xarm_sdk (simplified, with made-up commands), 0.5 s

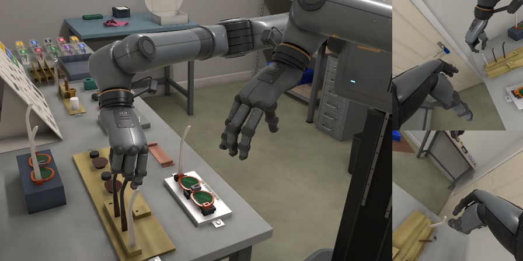R 763 -165 197, 17 -3 -99, 22 98 1, 2, tips 25 33 124, 25 62 125, 6 41 65, -13 38 59. L 582 -19 292, 0 0 -100, -100 0 0, 96, tips 17 13 122, 29 -106 123, 6 -107 125, -18 -107 121. Camera 1063 381 618, -58 -67 -46, -76 64 2
right.set_servo_cartesian([762.7, -164.5, 196.5, 179.5, 9.8, 167.2])
right.set_gripper_position(19)
right.move_thumb(25.1, 32.5, 123.5)
right.move_index(24.8, 61.7, 124.8)
right.move_middle(5.6, 40.6, 64.5)
right.move_ring(-13.0, 37.5, 59.0)
left.set_servo_cartesian([582.5, -19.3, 291.8, 180.0, 0.0, -90.0])
left.set_gripper_position(850)
left.move_thumb(16.8, 12.6, 122.0)
left.move_index(29.1, -106.0, 123.5)
left.move_middle(5.6, -106.9, 124.6)
left.move_ring(-18.0, -107.0, 121.0)

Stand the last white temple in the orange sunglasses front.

right.set_servo_cartesian([758.6, -163.8, 184.8, 179.1, 9.4, 168.2])
right.set_gripper_position(15)
right.move_thumb(24.9, 32.0, 123.0)
right.move_index(24.7, 62.0, 123.9)
right.move_middle(5.6, 40.9, 65.0)
right.move_ring(-13.1, 37.8, 59.7)
left.set_servo_cartesian([582.6, -18.9, 291.7, 180.0, 0.0, -89.9])
